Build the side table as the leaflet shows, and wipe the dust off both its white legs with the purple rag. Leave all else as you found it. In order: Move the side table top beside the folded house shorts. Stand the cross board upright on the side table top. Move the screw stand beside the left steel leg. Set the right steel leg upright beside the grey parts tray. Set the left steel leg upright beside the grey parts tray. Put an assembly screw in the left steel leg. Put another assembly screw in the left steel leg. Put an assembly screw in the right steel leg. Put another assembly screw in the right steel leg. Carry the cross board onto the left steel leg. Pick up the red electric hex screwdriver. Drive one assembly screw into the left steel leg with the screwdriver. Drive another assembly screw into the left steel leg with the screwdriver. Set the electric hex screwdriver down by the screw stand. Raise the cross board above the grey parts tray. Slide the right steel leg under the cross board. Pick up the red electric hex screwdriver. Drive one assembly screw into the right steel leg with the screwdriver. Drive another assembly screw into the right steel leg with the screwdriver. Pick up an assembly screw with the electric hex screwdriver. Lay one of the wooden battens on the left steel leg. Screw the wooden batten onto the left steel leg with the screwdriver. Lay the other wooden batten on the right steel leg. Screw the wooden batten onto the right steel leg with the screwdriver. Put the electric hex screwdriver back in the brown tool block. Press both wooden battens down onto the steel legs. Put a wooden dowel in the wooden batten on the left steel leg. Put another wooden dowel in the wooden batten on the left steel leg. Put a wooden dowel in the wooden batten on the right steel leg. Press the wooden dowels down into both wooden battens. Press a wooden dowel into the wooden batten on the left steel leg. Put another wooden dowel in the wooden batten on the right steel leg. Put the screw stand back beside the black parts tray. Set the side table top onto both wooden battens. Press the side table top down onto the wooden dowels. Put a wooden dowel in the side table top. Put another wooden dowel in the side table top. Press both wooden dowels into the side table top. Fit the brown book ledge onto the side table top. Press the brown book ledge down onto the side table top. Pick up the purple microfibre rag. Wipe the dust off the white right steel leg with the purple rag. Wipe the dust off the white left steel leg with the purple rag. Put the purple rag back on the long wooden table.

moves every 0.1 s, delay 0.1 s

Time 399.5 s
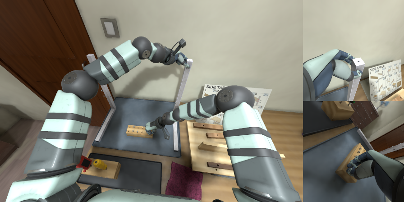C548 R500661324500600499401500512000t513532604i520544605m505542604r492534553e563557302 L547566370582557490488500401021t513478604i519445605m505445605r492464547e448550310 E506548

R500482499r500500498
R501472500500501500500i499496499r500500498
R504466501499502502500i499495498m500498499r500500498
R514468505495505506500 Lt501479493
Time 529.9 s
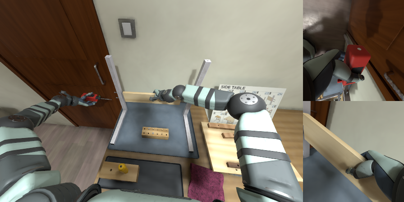C548 R504630371464593510493486599009t514530604i518552606m502550607r489548602e576563300 L392637384557505582495401509035t510490606i522445607m503439605r489439602e392575286 E506548

hold
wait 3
Rt502545467r501495498
hold
R503497497 L501496497
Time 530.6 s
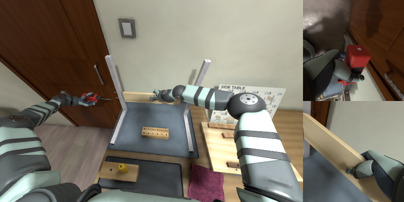C548 R504630371464593510493486599009t513529604i518552606m502550607r489548602e576563300 L392638384557505582496401509035t510490606i522445607m503439605r489439602e392576286 E506548

L501494497
hold
Ri497468481
R501498498 L502498498
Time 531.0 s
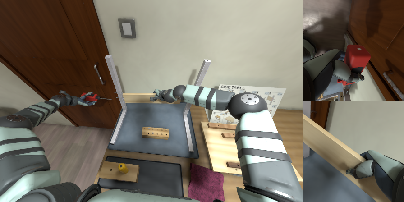C548 R505630371464593510493486599009t512529605i518551606m502550607r489549602e576563300 L392637384557505582496401509035t510490606i522445607m503439605r489439602e391575286 E506548

hold
Rt495520492i499494498m501499497r500497500
Rt496507499i498497499m502498496r501496500
Rt499506500i498496499m503497496r501493499
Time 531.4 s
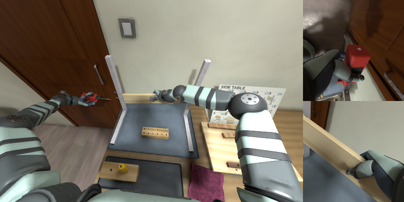C548 R505630371464593510493486599011t510528605i518552606m503551606r489550603e576563300 L392637384557505582496401509035t510490606i522445607m503439605r489439602e391575286 E506548

Rt504509499i499493498m502493496r501490497
Rt507515496i500493497m500493497r501489496
Rt508521493i501494497m499493499r501491495
hold
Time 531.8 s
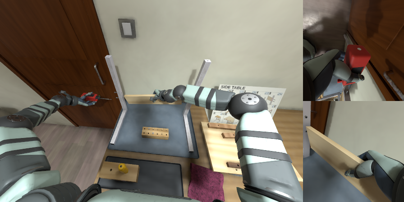C548 R505630371464593510493486599011t515525606i517551605m505547603r490542601e576563300 L392637384557505582496401509035t510490606i522445607m503439605r489439602e391575286 E506548

Rt500510497i502499500m498503503r500508502
Rt497513495i502495500m497505504r499516504
Rt495517494i501492500m496506504r500517504
Rt496519492i500487497m497502501r500504501
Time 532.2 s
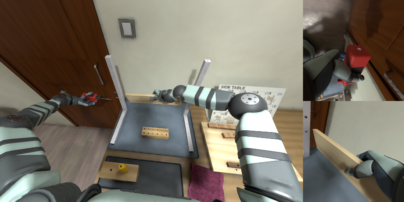C548 R505630371464593510493486599012t515529605i519555607m502552608r489551603e576563300 L392637384557505582496401509035t510490606i522445607m503439605r489439602e391575286 E506548

Rt498520492i498486496m500496498r500495499
Rt501522491m502494496r500489498
Rt504516495i497486496m504487495r501493498
Rt507533482i497475489m503483493r501491497
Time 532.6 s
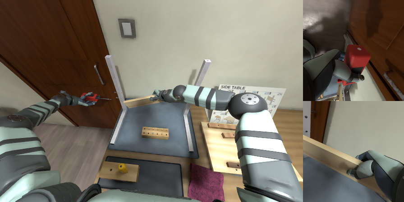C548 R505630371464593510493486599011t511529605i518552607m502553607r489552604e576563300 L392637384557505582496401509035t510490606i522445607m503439605r489439602e391575286 E506548

Rt510547465i497466481m502480491r501490496
Rt509549462i497467480r501493497
hold
Rt507548463i497468481m496482490
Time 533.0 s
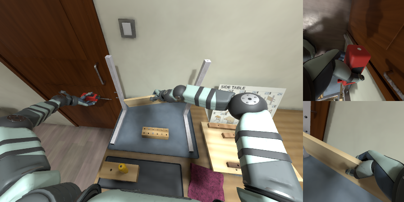C548 R505630371464593510493486599009t514528605i519550607m509550607r489550603e576563300 L392637384557505582496401509035t510490606i522445607m503439605r489439602e391575286 E506548

Rm496481490
hold
Ri497467481m499482491
Rm502484492r500496498
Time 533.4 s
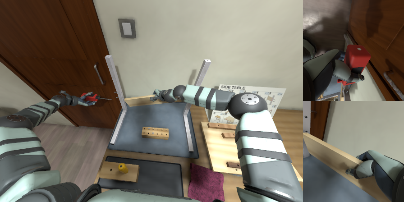C548 R505630371464593510493486599009t513529605i518551607m503550607r490549602e576563300 L392637384557505582496401509035t510490606i522445607m503439605r489439602e391575286 E506548

hold
Rm498482491
Ri496468481m496480489
Rm498481490
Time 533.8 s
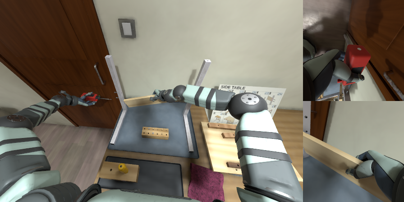C548 R505630371464593510493486599009t513529605i518551607m502550607r489550602e576563300 L392637384557505582496401509035t510490606i522445607m503439605r489439602e391575286 E506548

R503497498500500501500m502485493
R505497498
R507497498499500502500
R509496498499501503500
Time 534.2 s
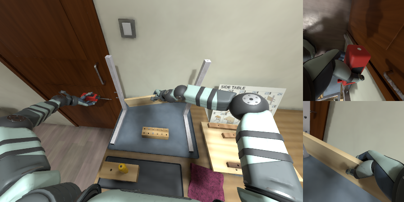C548 R506630371462592509493487599009t513529605i519551607m502550607r489550602e578563300 L392637384557505582496401509035t510490606i522445607m503439605r489439602e391575286 E506548

R508496498499501504500
R506496498499501504500
R503496498499501504500
R501495499499501504500
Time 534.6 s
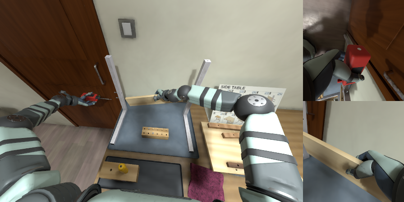C548 R508629371457590508495489599009t513529605i519551607m502550607r489550602e581564299 L392637384557505582496401509035t510490606i522445607m503439605r489439602e391575286 E506548

R500496499499501504500
R501496499499501504500
R502496498499500504500
R502496498499500504500
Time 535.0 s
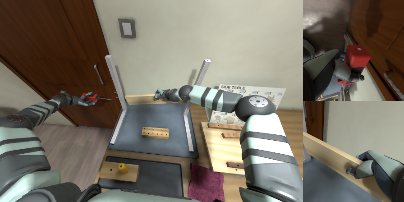C548 R508628371452588507497490599009t513529605i519551607m502550607r489550602e582565298 L392637384557505582496401509035t510490606i522445607m503439605r489439602e391575286 E506548

R501496498499501504500
R500496499499501504500
R501496499499501504500
R502497498499501504500t507547463m502486494r501496499
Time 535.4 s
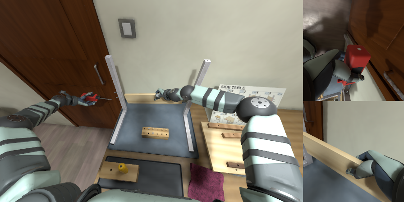C548 R507627371448585506499492600009t513529605i519551607m502550607r489550602e584566298 L392637384557505582496401509035t510490606i522445607m503439605r489439602e391575286 E506548

R501496498499501504500
R501496499499501504500
R501496499499500504500t507547463m501484492r501494498
R501497498499500503500
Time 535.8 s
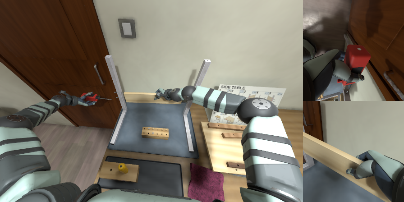C548 R507626371444582505500494600009t512530605i519551607m503551608r490551603e584566298 L392637384557505582496401509035t510490606i522445607m503439605r489439602e391575286 E506548

R501497498499500502500
hold
hold
hold
hold
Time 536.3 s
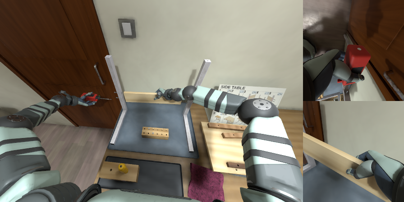C548 R507626371442581504500495600009t512530605i519551607m504551608r490551603e585567297 L392637384557505582496401509035t510490606i522445607m503439605r489439602e391575286 E506548

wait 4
R501497499500501501500
hold
R500498498500501500500m500483492
R498499498500502500500
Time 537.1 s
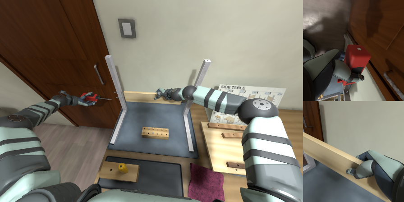C548 R507626371441581504501495600009t512530605i519551607m504551608r490551603e585567297 L392637384557505582496401509035t510490606i522445607m503439605r489439602e391575286 E506548

R498499499500502500500e495505503
R498499498500502500500i496467481m503487495
R498499498499503499500
R498497499
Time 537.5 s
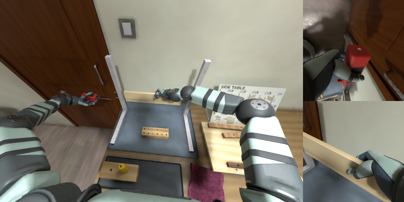C548 R505626371443582506505496600009t512530604i519552607m500551608r490551603e583568298 L392637384557505582496401509035t510490606i522445607m503439605r489439602e391575286 E506548

R498498499500502500500
R498499498500502500500m503486493
hold
R501497499500501500500
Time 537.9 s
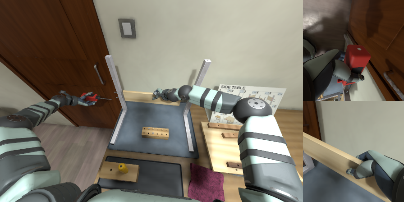C548 R504627371443582507507497600009t512530604i519551607m501551608r490551603e582567299 L392637384557505582496401509035t510490606i522445607m503439605r489439602e391575286 E506548

hold
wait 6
R501498498
R500498498
R498499499499500500500
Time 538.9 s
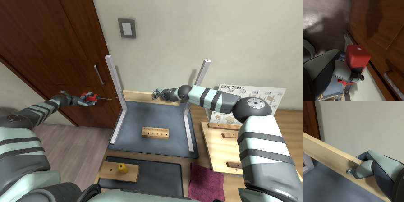C548 R504626371443582507508497600009t512530604i519551607m502551608r490551603e581567299 L392637384557505582496401509035t510490606i522445607m503439605r489439602e391575286 E506548

R497499499
R496499499t507547462m502485493r501494498
R497498499500500500500
R497498499
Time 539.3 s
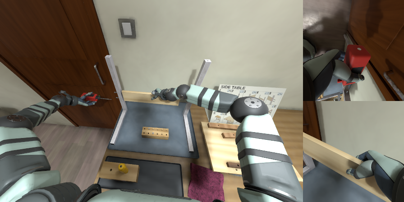C548 R502627371444582506508498600009t511530604i519551607m502552608r490551603e579567300 L392637384557505582496401509035t510490606i522445607m503439605r489439602e391575286 E506548

R497497499
R497498499
R497498499
R498498498
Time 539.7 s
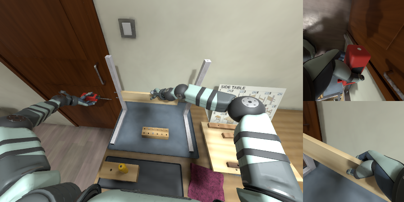C548 R501627372444582506508498600009t511530604i519551607m502552608r490552603e578567300 L392637384557505582496401509035t510490606i522445607m503439605r489439602e391575286 E506548

hold
hold
hold
hold
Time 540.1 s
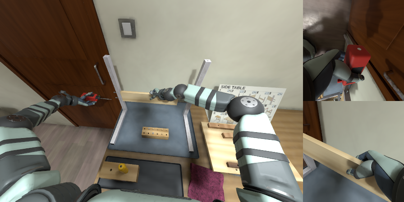C548 R500627372444582506508498600009t511530604i519551607m502552608r490552603e577567300 L392637384557505582496401509035t510490606i522445607m503439605r489439602e391575286 E506548

hold
hold
hold
hold
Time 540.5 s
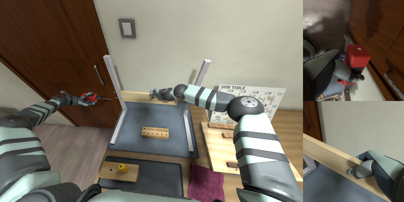C548 R500627372444583506508498600009t511530604i519551607m502552608r490552603e577567300 L392637384557505582496401509035t510490606i522445607m503439605r489439602e391575286 E506548

hold
hold
hold
hold
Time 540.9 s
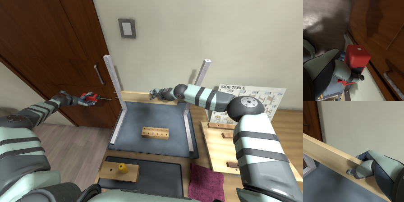C548 R500627372444582506508498600009t511530604i519551607m502552608r490552603e577567300 L392637384557505582496401509035t510490606i522445607m503439605r489439602e391575286 E506548

hold
hold
hold
hold
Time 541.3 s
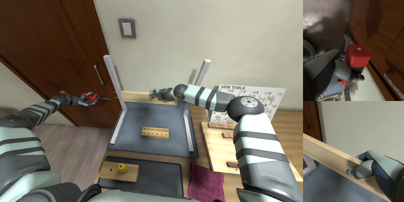C548 R500627372444582506508498600009t511530604i519551607m502552608r490552603e577567300 L392637384557505582496401509035t510490606i522445607m503439605r489439602e391575286 E506548

hold
hold
hold
hold
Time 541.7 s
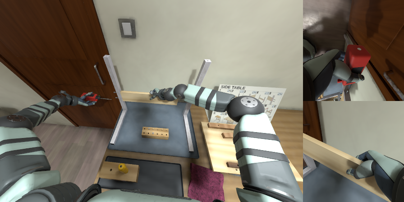C548 R500627372444582506508498600009t511530604i519551607m502552608r490552603e577567300 L392637384557505582496401509035t510490606i522445607m503439605r489439602e391575286 E506548

R501498499500501500500
hold
hold
R501497498499501500500
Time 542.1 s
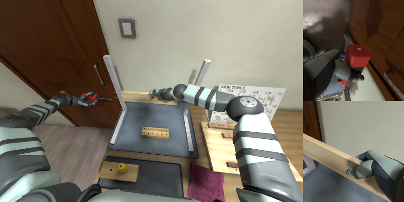C548 R500627372444583506509499600009t511530604i519551607m502552608r490552603e577567300 L392637384557505582496401509035t510490606i522445607m503439605r489439602e391575286 E506548

hold
hold
R501498499
hold
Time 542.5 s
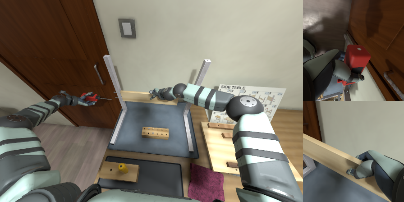C548 R500627372444583506510500600009t511530604i519551607m502552608r490552603e576567301 L392637384557505582496401509035t510490606i522445607m503439605r489439602e391575286 E506548

R501498498500501501500
R501498498
R502498498500500500500
hold
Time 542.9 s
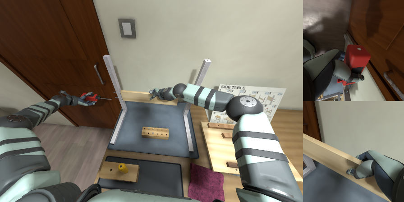C548 R500627372444583506510500599009t511530604i519551607m502552608r490552603e576567301 L392637384557505582496401509035t510490606i522445607m503439605r489439602e391575286 E506548

hold
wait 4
R501498499
hold
R501498498500501500500
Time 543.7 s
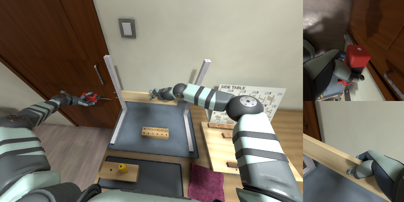C548 R500627372444583506510500599009t511530604i519551607m502552608r490552603e576567301 L392637384557505582496401509035t510490606i522445607m503439605r489439602e391575286 E506548

R501498498
hold
hold
hold
hold
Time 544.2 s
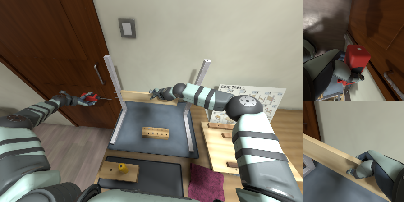C548 R500627372445583506511500599009t511530604i519551607m502552608r490552603e576567301 L392637384557505582496401509035t510490606i522445607m503439605r489439602e391575286 E506548

Rt509547461i495468482
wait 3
R501498498500500501500 L502498499
L503498500
L504499502
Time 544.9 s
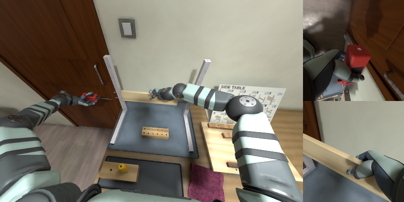C548 R500627372444583506511500599009t511530604i520551607m502552608r490552603e576567301 L392637384557505582496401509035t510490606i522445607m503439605r489439602e391575286 E506548

L505500505500500499500
L506502507
L506502507500499500500
L506501506500499500500
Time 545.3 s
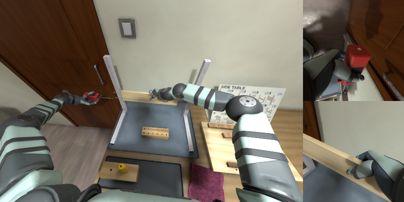C548 R500627372444583506511500599009t511530604i520551607m502552608r490552603e576567300 L394639388557505582494401509035t510490606i522445607m503439605r489439602e394579289 E506548

L505500505
L504500503500500499500
L503499501
hold
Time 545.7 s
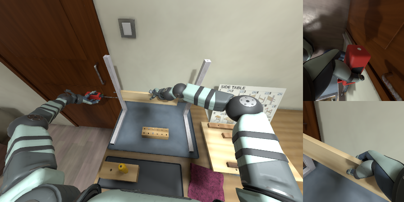C548 R500627372444583506511500599009t511530604i520551607m502552608r490552603e576567301 L395640390556504582493401509035t510490606i522445607m503439605r489439602e396582291 E506548

L502497498
hold
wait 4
L504497496
L505497495
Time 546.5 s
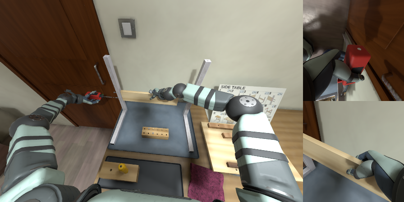C548 R500627372444583506511500599009t511530604i520551607m502552608r490552603e576567300 L395640390556504582493401509035t510490606i522445607m503439605r489439602e396582291 E506548

L505497496
L505498497
L506498498
L505498498
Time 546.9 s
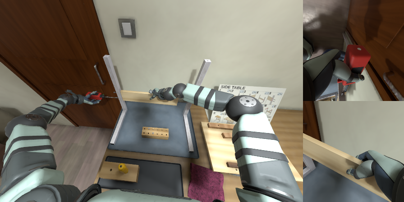C548 R500627372444583506511500599009t511530604i520551607m502552608r490552603e576567301 L397640390556504583493401509035t510490606i522445607m503439605r489439602e396580291 E506548

L505498497
L504498497
L504497497
L506496497
